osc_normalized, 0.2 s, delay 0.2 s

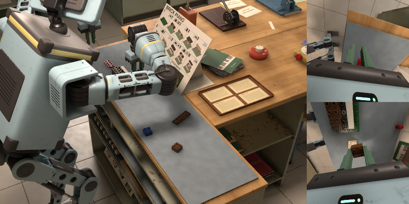R 460 -53 904, -2 1 -100, 100 4 -2, 30. L 429 333 895, 0 0 -100, 99 -13 0, 18. Base. Camera -414 -1357 1993, 46 62 -63, 80 -60 0

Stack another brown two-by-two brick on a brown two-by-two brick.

[-0.054, 0.278, -0.006, 0.027, 0.023, -0.084, 0.99, 0.000, 0.000, 0.000, 0.000, 0.000, 0.000, 0.68, 0.000, 0.000, 0.000]
